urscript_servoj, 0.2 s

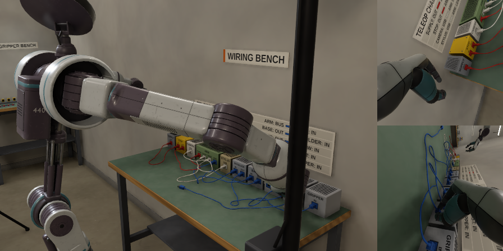R joints 85 63 -114 73 0 30 14, 751 -479 52, 72 1 -70, 1 100 2, 1, tips 22 43 153, 24 74 155, 9 56 79. L joints 83 71 -85 84 80 -37 -26, 757 581 203, 21 32 -92, -83 56 0, 14, tips 21 -34 153, 23 -83 155, 9 -54 93. Torso joints 559. Base. Camera -370 -1276 739, 58 77 -27, 80 -60 -2
servoj([1.4909, 1.1011, -1.9879, 1.2766, 0.0052, 0.5277, 0.2520]) # right
rq_move(252) # right
set_thumb([0.022, 0.043, 0.153]) # right
set_index([0.024, 0.074, 0.155]) # right
set_middle([0.009, 0.056, 0.079]) # right
servoj([1.4488, 1.2392, -1.4843, 1.4577, 1.3957, -0.6497, -0.4488]) # left
rq_move(225) # left
set_thumb([0.021, -0.034, 0.153]) # left
set_index([0.023, -0.083, 0.155]) # left
set_middle([0.009, -0.054, 0.093]) # left
set_torso([0.559])
set_base([0.000, 0.000, 0.0000])

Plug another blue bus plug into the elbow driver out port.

servoj([1.4908, 1.0998, -1.9879, 1.2737, 0.0051, 0.5294, 0.2524]) # right
rq_move(254) # right
set_thumb([0.023, 0.057, 0.149]) # right
set_index([0.026, 0.059, 0.150]) # right
set_base([0.000, 0.000, 0.0003])
